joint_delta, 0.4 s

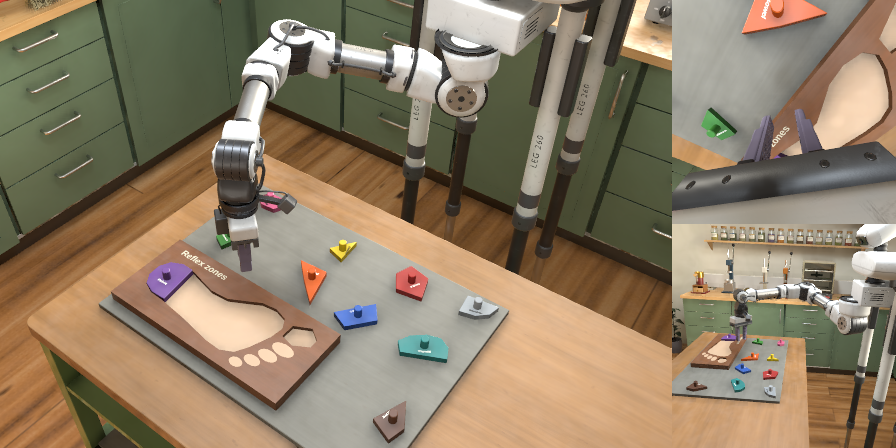R joints 60 102 -93 93 -79 86 -109, 773 -131 83, 2 0 -100, 64 77 1, 31. Torso joints 605. Base. Camera 1407 552 1000, -59 -44 -67, -60 80 1

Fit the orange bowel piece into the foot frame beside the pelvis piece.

R518518520677511478653500 B500500500
